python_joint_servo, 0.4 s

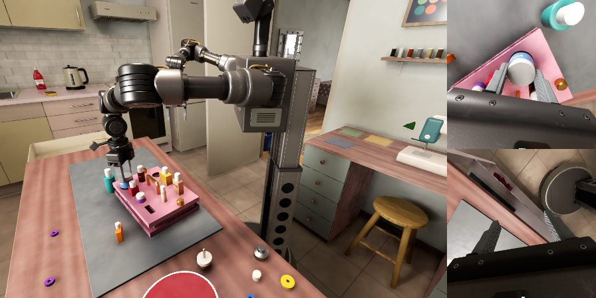R joints 110 35 -114 123 -71 8 85, 448 -240 1042, 0 0 -100, -100 0 0, 80. L joints 96 23 -114 81 -70 8 -36, 588 225 956, 0 1 -100, -9 -100 -1, 47. Torso joints 811. Base. Camera 249 952 1413, -5 -90 -43, -100 5 2
right.servo_j([1.928, 0.615, -1.990, 2.144, -1.240, 0.133, 1.490])
right.gripper.move(0.080)
left.servo_j([1.669, 0.396, -1.989, 1.414, -1.215, 0.145, -0.632])
left.gripper.move(0.047)
torso.move(0.811)
base.move(0.000, 0.000, 0.000)

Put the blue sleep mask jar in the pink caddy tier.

left.servo_j([1.643, 0.391, -1.996, 1.398, -1.197, 0.130, -0.639])
left.gripper.move(0.043)
